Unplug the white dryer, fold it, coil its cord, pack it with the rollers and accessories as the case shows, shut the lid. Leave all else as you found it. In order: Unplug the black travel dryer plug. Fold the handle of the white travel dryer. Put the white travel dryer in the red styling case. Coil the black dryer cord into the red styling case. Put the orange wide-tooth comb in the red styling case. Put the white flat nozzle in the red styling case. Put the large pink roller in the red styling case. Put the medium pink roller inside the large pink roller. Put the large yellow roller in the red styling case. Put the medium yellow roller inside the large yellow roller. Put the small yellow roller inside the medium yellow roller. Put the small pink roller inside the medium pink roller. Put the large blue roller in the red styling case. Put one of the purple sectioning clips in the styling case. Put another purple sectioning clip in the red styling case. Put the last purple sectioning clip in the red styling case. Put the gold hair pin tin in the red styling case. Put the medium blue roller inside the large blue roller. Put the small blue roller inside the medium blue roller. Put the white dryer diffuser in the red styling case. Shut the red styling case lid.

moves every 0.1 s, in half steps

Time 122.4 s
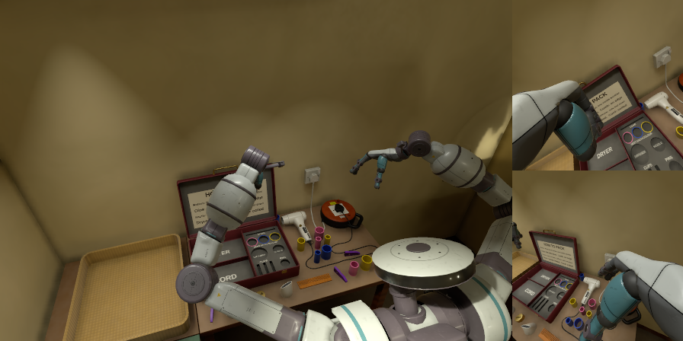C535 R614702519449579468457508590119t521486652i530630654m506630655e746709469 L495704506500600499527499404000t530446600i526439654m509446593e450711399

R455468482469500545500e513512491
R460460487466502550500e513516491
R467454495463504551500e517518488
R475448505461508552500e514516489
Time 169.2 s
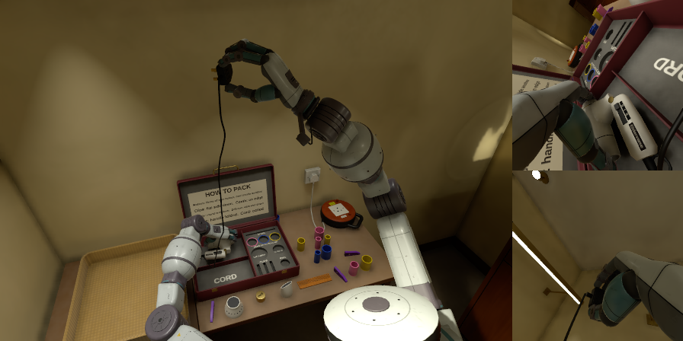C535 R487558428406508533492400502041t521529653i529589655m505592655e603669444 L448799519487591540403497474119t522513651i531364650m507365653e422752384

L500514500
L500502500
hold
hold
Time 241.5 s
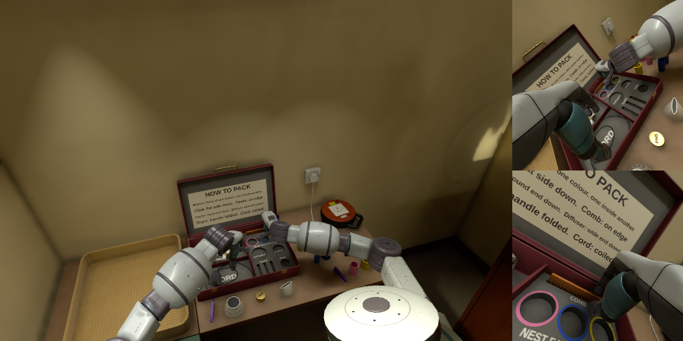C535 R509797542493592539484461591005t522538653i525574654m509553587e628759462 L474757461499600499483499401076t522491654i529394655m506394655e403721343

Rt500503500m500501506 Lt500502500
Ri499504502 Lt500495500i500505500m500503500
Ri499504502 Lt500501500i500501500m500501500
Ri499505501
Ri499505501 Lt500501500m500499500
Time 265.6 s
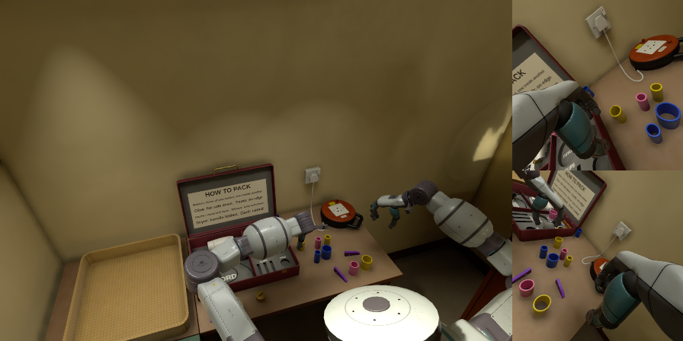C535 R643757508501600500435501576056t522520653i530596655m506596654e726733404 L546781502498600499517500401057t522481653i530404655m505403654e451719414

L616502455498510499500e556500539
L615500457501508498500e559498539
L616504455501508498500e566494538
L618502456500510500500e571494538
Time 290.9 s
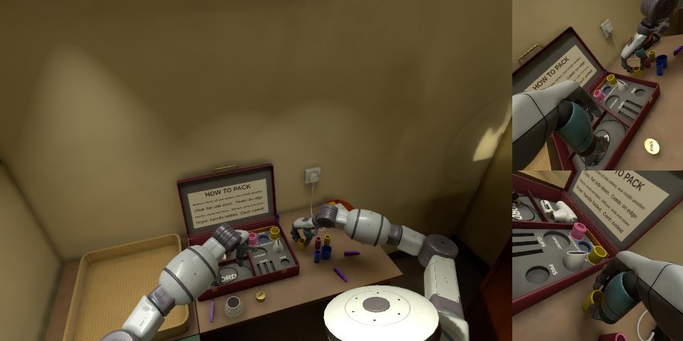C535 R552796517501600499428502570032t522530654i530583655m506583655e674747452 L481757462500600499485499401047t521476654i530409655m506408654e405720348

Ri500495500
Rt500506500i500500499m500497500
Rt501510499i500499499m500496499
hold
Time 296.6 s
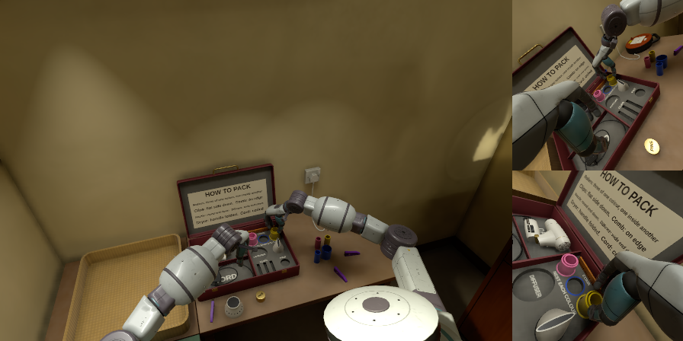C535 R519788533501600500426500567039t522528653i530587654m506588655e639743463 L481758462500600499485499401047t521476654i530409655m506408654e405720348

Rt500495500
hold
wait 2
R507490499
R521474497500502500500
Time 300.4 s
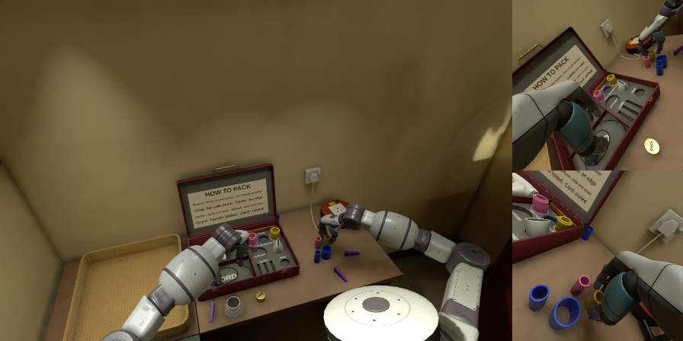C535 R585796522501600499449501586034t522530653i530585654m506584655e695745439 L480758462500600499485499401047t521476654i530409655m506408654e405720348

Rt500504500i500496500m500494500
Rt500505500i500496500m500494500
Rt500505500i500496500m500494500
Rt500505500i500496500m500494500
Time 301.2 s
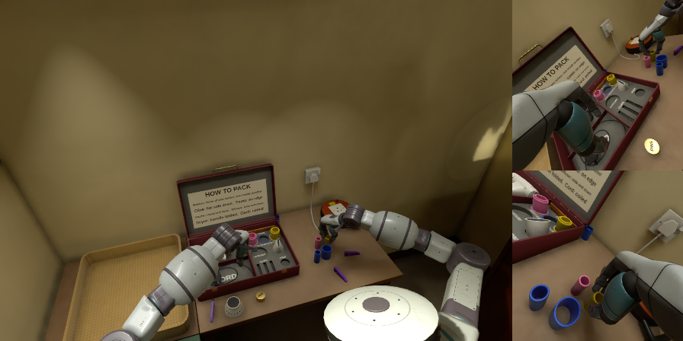C535 R585796522501600499449501586023t521533653i530576655m506577654e695745439 L481758462500600499485499401047t521476654i530409655m506408654e405720348

Ri500496500
Rt500502500i499500500
Rt500506499i500499499m500499500
Rt500507498i500498499
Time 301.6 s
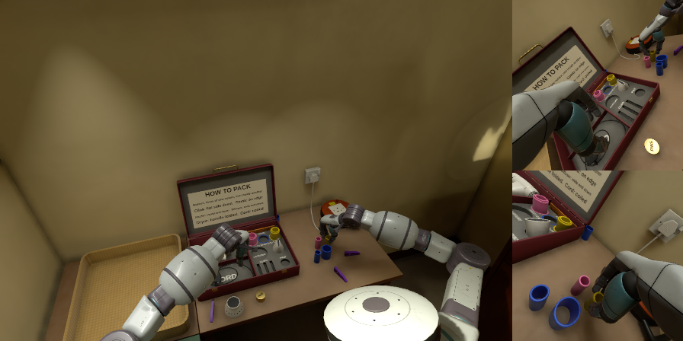C535 R585796522501600499449501586022t521534654i530575654m506577654e695745439 L481757462500600499485499401047t521476654i530409655m506408654e405720348

hold
R500486500t501506499i500496499m500497499
R500458500t501506499i500495499e502480501
R497428501e497468505
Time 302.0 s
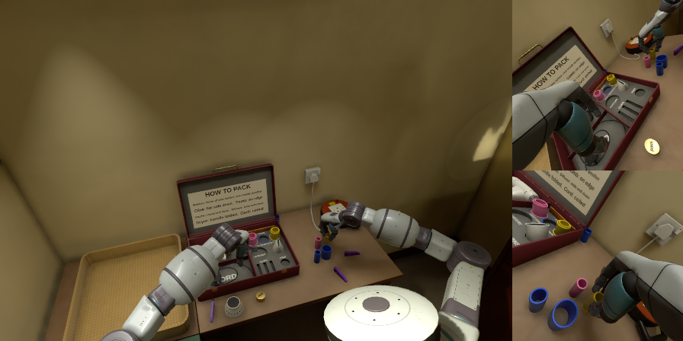C535 R585790522501600499449501586020t522535653i530575655m506577654e695744439 L481757462500600499485499401047t521476654i530409655m506408654e405720348

R491402500t500508499i500495499m500496499e490462511
R472390502e470460523
R447388507e448458537
R420404512500498500500e430462546
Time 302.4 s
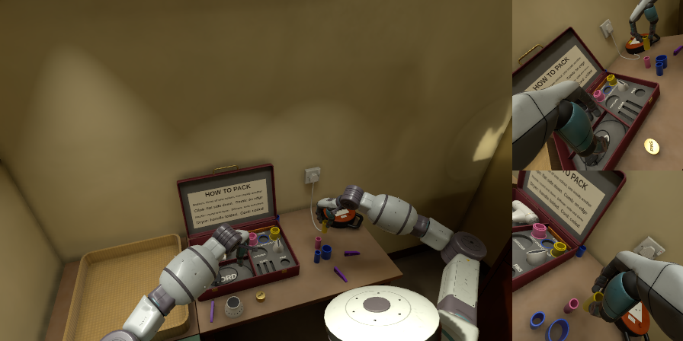C535 R577767523501600499449501586020t521535654i530575655m505577655e690735444 L481757462500600499485499401047t521476654i530409655m506408654e405720348

R396428515e411468552
R380458516501498498500e394476554
R370480518501498498500e387484551
R370502518500498500500e389492543
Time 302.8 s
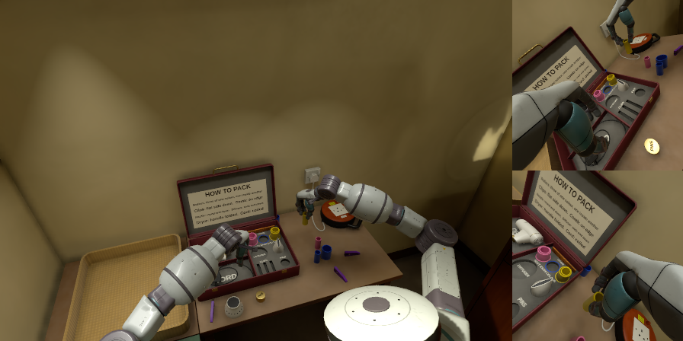C535 R552760527501600499447502585020t521535654i530575655m505577655e668730455 L480758462500600499485499401047t521476654i530409655m506408654e405720348

R370516518502498501500t501509497i499494498e387500537
R376528516502498501500t501510497i499493498m501496498e388506531
R385540516t501511497e397514522
R406544513502498501500e417516514
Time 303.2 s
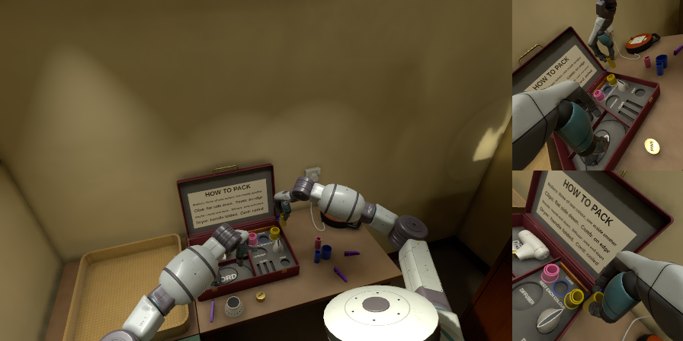C535 R526766531502600498446503584019t522536653i530574655m506577654e645731463 L480757462500600499485499401047t521476654i530409655m506408654e405720348

R433546509e442520509
R463536506e469518504
R487518504
R499504502t500509498i500494498
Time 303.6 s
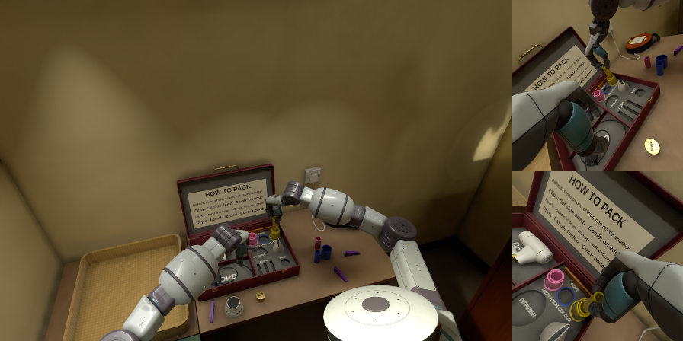C535 R519772533501600498446502584019t522536653i530574655m506577654e636733464 L481757462500600499485499401047t521476654i530409655m506408654e405720348

R503502499502500501500t500507499i500495499m500497499
R500500500
R499502502
R501508503500500504500i500496498
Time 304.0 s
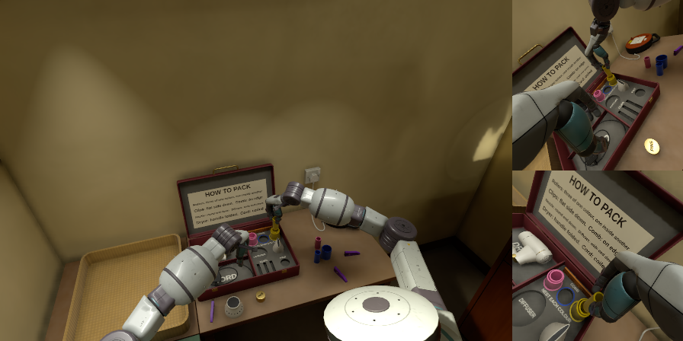C535 R519772533501600499446501584020t521535654i530574655m506577654e636734464 L480757462500600499485499401047t521476654i530409655m506408654e405720348

R503512504499500506500
R503512504
R501510503498500504500
R499512502
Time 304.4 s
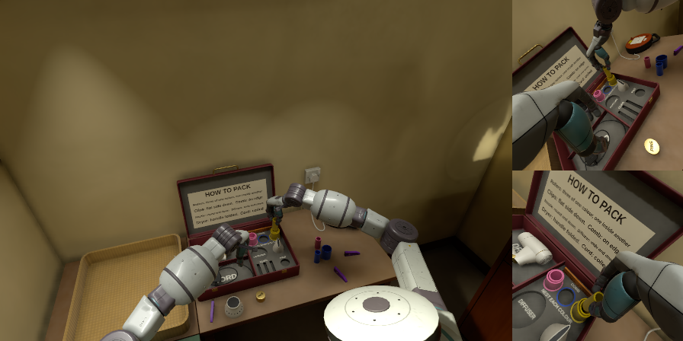C535 R519775533497600498446500584020t521535654i530574654m506577654e638736464 L481758462500600499485499401047t521476654i530409655m506408654e405720348

R500512500
R500512500
R500510500
R500512500
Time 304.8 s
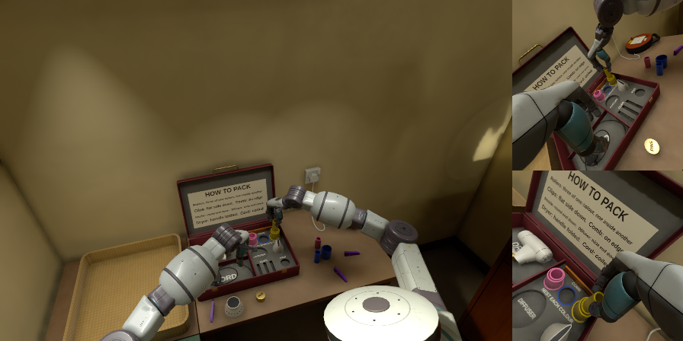C535 R519777533497600498446500584020t521535654i530574654m506577654e638738464 L481757462500600499485499401047t521476654i530409655m506408654e405720348

R500512500
R500512500
R500512500
R500512500
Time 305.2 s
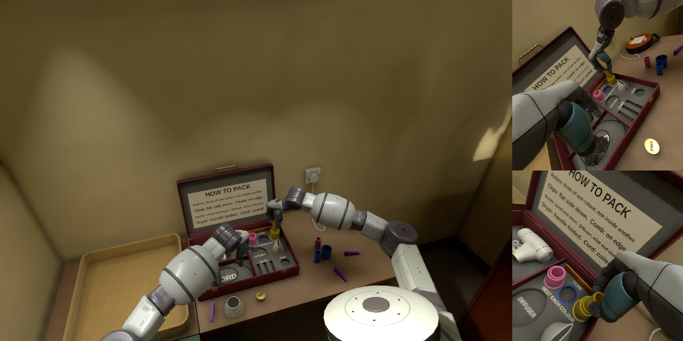C535 R519780533497600498446500584020t521535654i530574654m506577654e638739464 L480757462500600499485499401047t521476654i530409655m506408654e405720348

R500512500
R500512500
R500512500
R500510500
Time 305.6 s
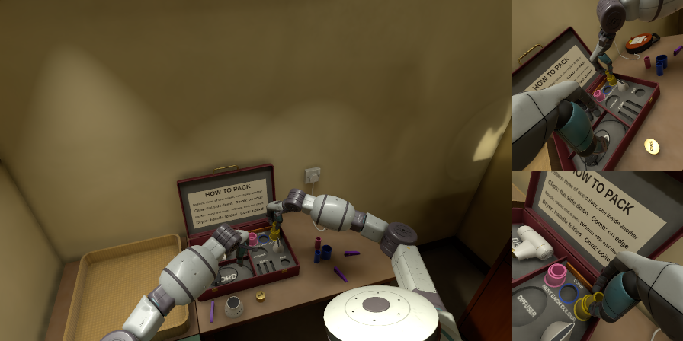C535 R519782533497600498446500584020t521535654i530574654m506577654e638741464 L481758462500600499485499401047t521476654i530409655m506408654e405720348

R500510500
R500512500e503498499
R500512500
R500510500
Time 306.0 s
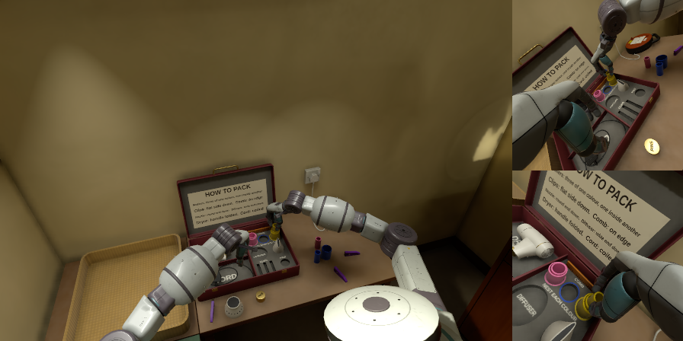C535 R519785533497600498446500584020t521535654i530574654m506577654e638741463 L481757462500600499485499401047t521476654i530409655m506408654e405720348

R500512500
R500512500
R500512500
R500512500
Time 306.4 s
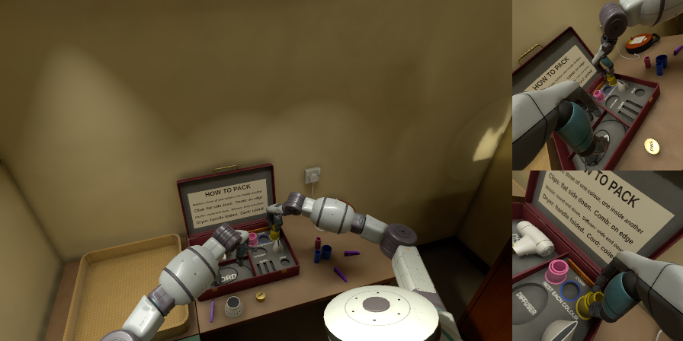C535 R519787533497600498446500584020t521535654i530574654m506577654e638742463 L481758462500600499485499401047t521476654i530409655m506408654e405720348

R500508500
R500504500
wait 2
Rt501508498
Rt501504499i500498499m500498499
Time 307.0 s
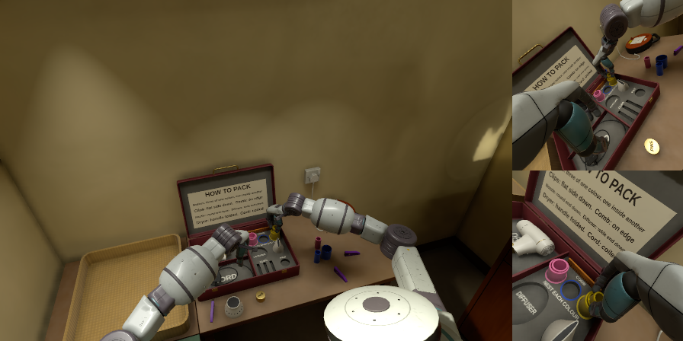C535 R519788533497600498446500584020t521535654i530574654m506577654e638743463 L481757462500600499485499401047t521476654i530409655m506408654e405720348

Rt500499500i500501500m500501500
hold
Ri500501500m500501500
Rt500499500i500501500m500501500
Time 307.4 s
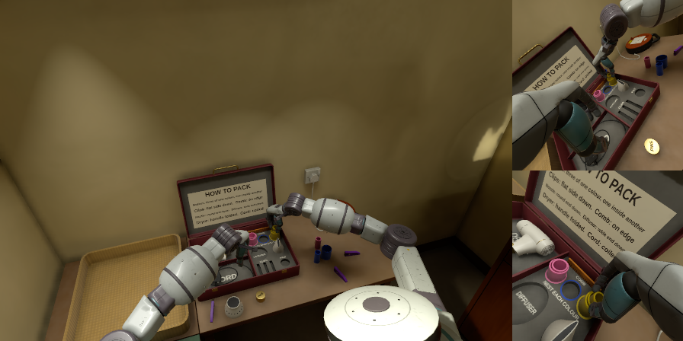C535 R519788533497600498446500584023t522534654i530576654m506578655e638743463 L481758462500600499485499401047t521476654i530409655m506408654e405720348

Rt500498500i500502500m500502500
Rt500494500i500506500m500507500
Rt500493500i500510500m500509500
Rt500496500m500507500
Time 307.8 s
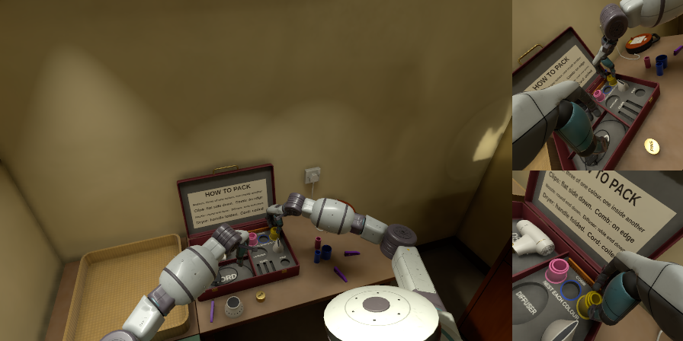C535 R519788533497600498446500584036t521528654i530583654m506585655e638743463 L481757462500600499485499401047t521476654i530409655m506408654e405720348

Rt500500499
hold
Rt500501500
R508488497500502500500 L487498496
R521470495500508500500 L467494490
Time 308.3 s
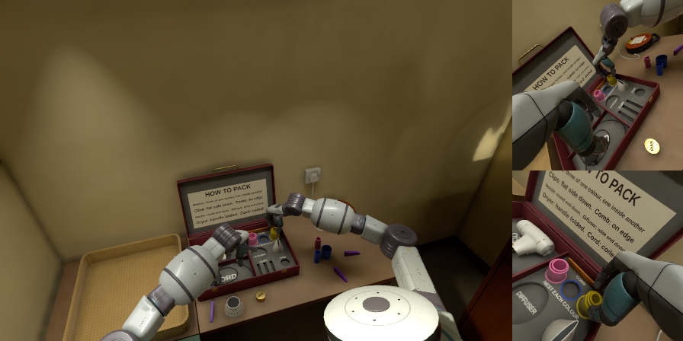C535 R520787533497600498446500584038t521528653i530586654m506587655e639743463 L480757462500600499485499401047t521476654i530409655m506408654e404720347

R548460488500520500500 L442490482
R583468481501532498500e568480489 L423488475499502502500
R608480476499542497500i499501500e584480484 L411492471
R623488474499548497500e589484480 L411494473
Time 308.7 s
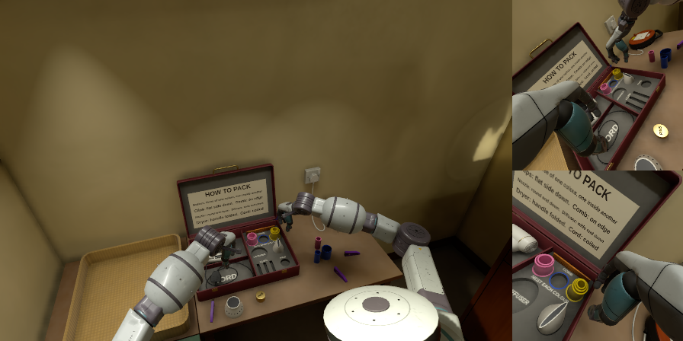C535 R535780529497600500466499594038t521529654i530587654m506587655e652739461 L464755457499600499484499401047t521476654i530409655m506408654e402722336

R628496472499550497500e589492475 L422504477500500500500
R628500472497550496500e583494472 L439512483
R625506473497548496500e574496472 L465512489
R618512474497546496500e565500472 L487506496
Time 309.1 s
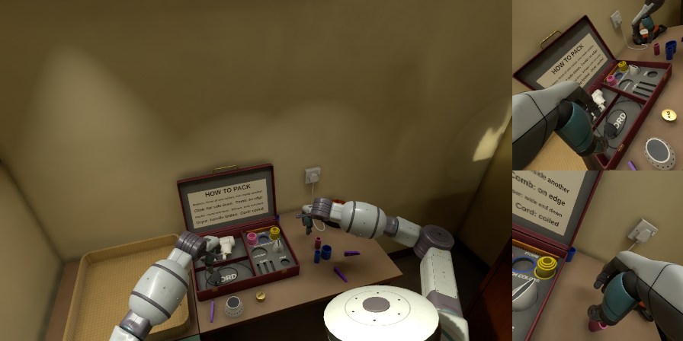C535 R562780523498600501502499600038t521529654i529587654m506587655e670738454 L451757453500600499484499401047t521476654i530409655m506408654e400725326

R598520480497540496500e552504477
R572526487497528496500
R540526491497516496500
R515512496
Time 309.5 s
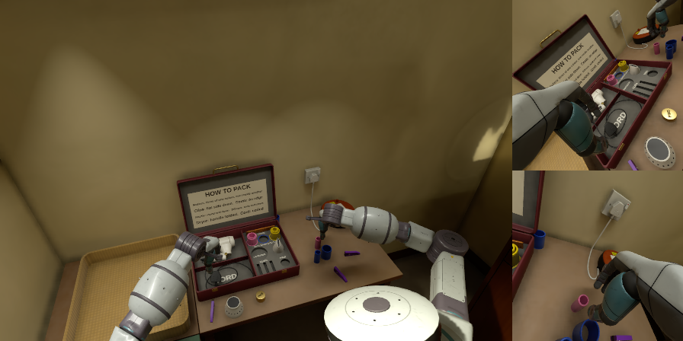C535 R578784519499600500523500597038t521529654i529587654m506587655e679739450 L451757453499600499484499401047t521476654i530409655m506408654e400725326

R503504499499502497500
R500500500
hold
R487516503t500497500i500503500m500504500
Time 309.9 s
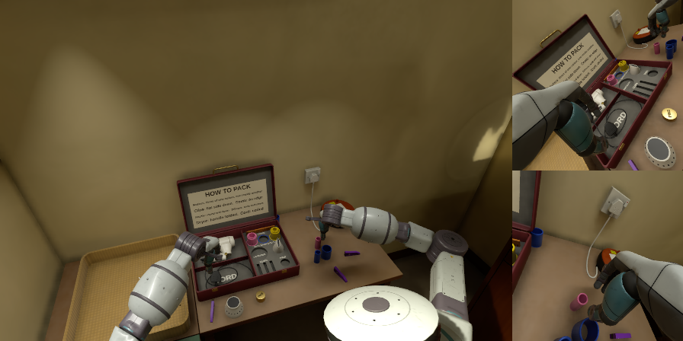C535 R578784519500600500524500597038t521529654i529587654m506587655e679739450 L451757453499600499484499401047t521476654i530409655m506408654e400725326

R468540506
R465556507m500503500
R479556505e480516508
R494536504e492508503
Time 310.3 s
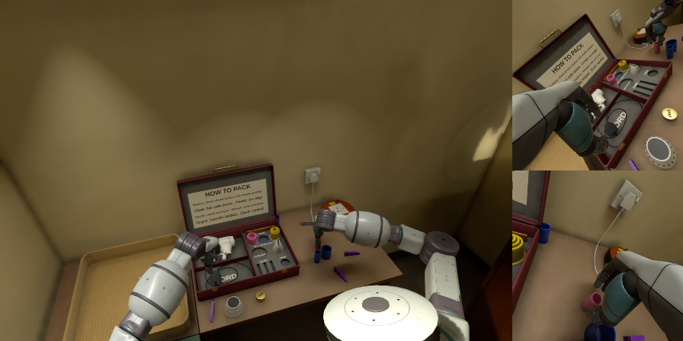C535 R573795520500600499524501597044t521526654i529590654m506591655e674743452 L451757454499600499484499401047t521476654i530409655m506408654e400725326

R500514500
R501502498500500500500
hold
Rt500502500m500499500
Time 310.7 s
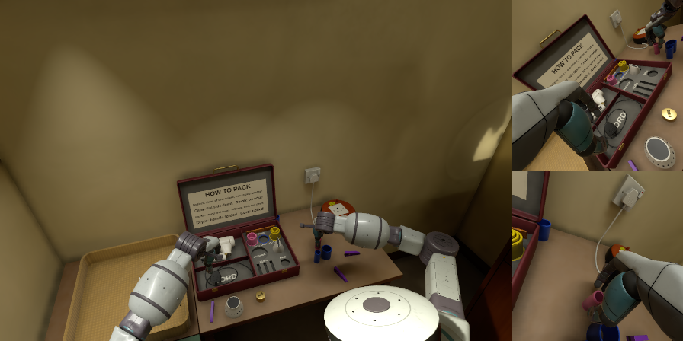C535 R573796520500600500524500597044t521526654i529590654m506591655e674744452 L451757453499600499484499401047t521476654i530409655m506408654e401725326

Rt500505500i500497500m500496500
Rt500506500i500496500m500495500 L500500500
Rt500506500i500496500m500495500
Rt500505500i500496500m500495500
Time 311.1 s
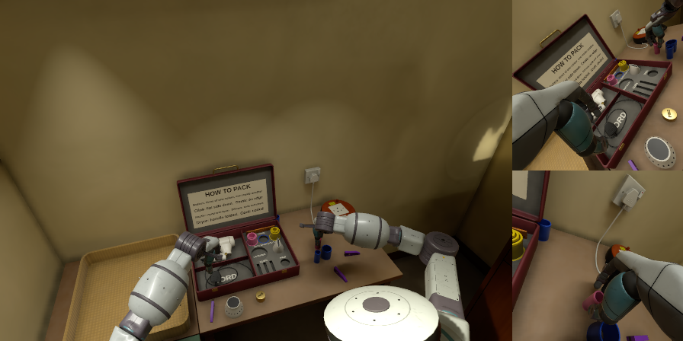C535 R573796520500600500524500597035t521531654i529587654m506586655e674744452 L451757453499600499484499401047t521476654i530409655m506408654e400725326

Rt500505500i500496500m500495500
Rt500504500i500496500m500495500
Rt500504500i500496500m500495500
Rt500505500i500496500m500495500
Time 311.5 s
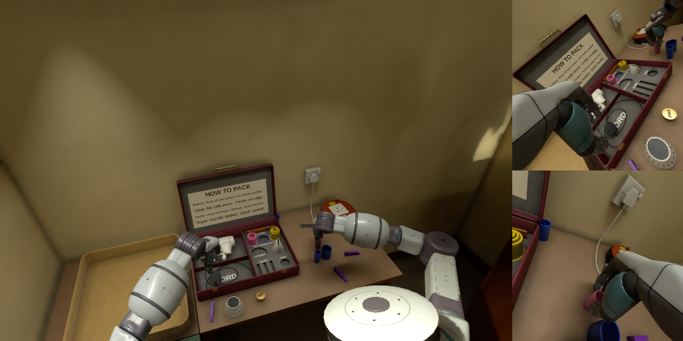C535 R573796520500600500524500597025t522536654i529582654m506580655e674744452 L451757454499600499484499401047t521476654i530409655m506408654e400725326

Rt499500500i500496500m500499500
Ri500496500
Rt500503499i501500500m500498499
Rt501509498i500499499m500497499
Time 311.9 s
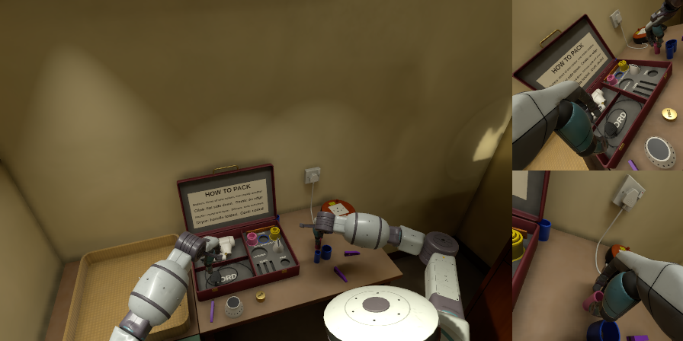C535 R573796520500600500524500597023t521535654i529579655m506580655e674744452 L451757453499600499484499401047t521476654i530409655m506408654e400725326

Rt501512497i500497499m500495499
Rt501510498m500496499
R497484501t501508498
R493458501m501495498
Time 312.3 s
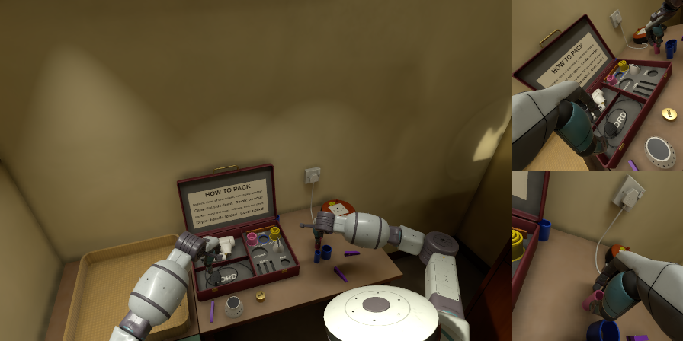C535 R573795520500600499524500597020t522539653i530580655m505579655e674744453 L451757454499600499484499401047t521476654i530409655m506408654e400725326

R470436501i500495499
R440428499t500508498e443468525
R408432501t500509498e416464534
R387442502501498498500e397468536
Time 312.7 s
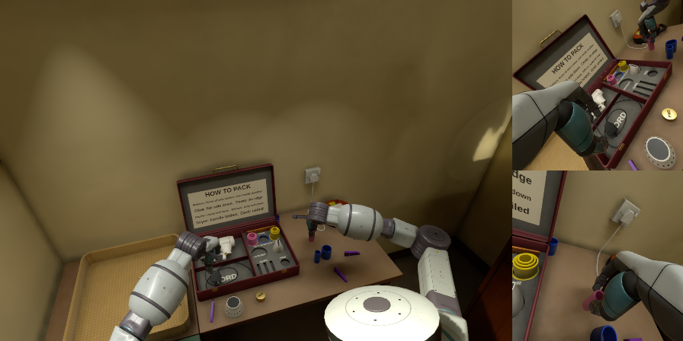C535 R561781521500600499524501597020t522538653i530579655m506579655e663737457 L451757453499600499484499401047t521476654i530409655m506408654e400725326

R376456503e383476533
R371462503500498500500e375478527
R371470503e377480519
R371474503502498501500t501510497e373482512
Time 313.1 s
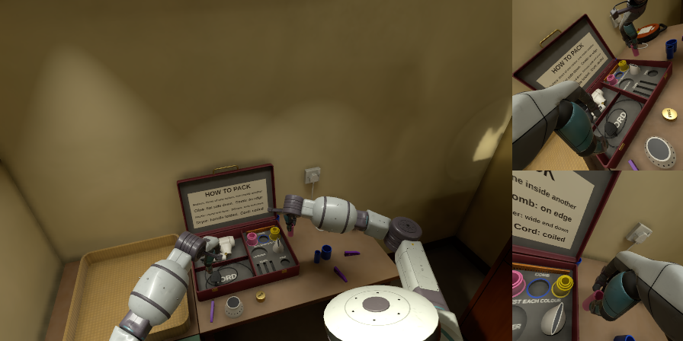C535 R534773522501600499523501597020t522538653i530579655m506579655e637732464 L451757454499600499484499401047t521476654i530409655m506408654e400725326

R369482502t501511497i500494498m500495498e372484505
R369488503502498501500e374486497
R373492503e375488491
R380496503504498502500e377492486
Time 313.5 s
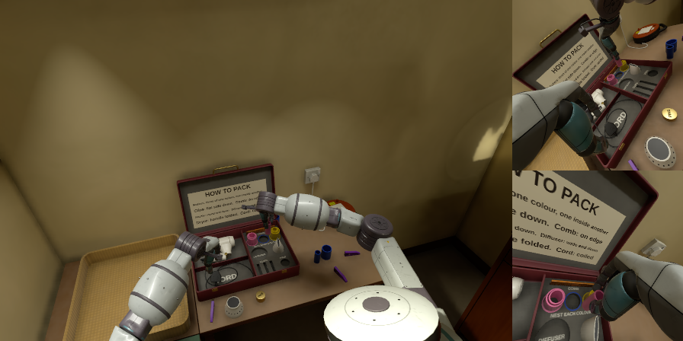C535 R506770523501600498522502598020t522539653i530579654m506579655e609729464 L451757454499600499484499401047t521476654i530409655m506408654e400725326

R399506501e402498482
R425516503
R458518504502498501500
hold
